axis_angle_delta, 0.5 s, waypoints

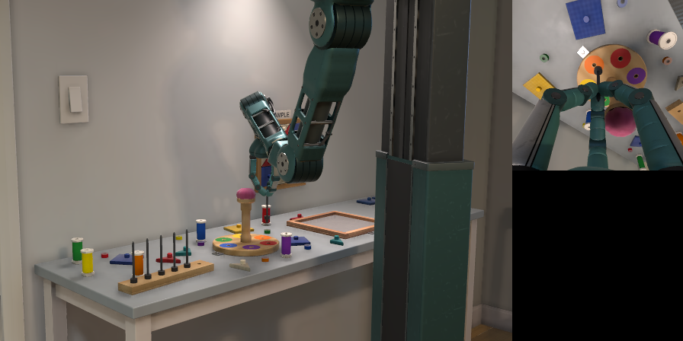R 96 -436 151, 0 0 -100, 73 68 0, 0, tips 0 -7 152, 8 5 152, -7 4 152. Base. Camera 650 1326 481, -28 -95 -15, -96 28 1

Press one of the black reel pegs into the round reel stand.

position: 0.8 -1.4 -3.4; rotation: -0.07 0.00 -1.00 6.0; gripper: 0.0; thumb: 0.0 0.9 -0.5; index: -1.3 -0.7 -0.8; middle: 1.3 -0.8 -0.8
base: 0.0 0.0 0.0
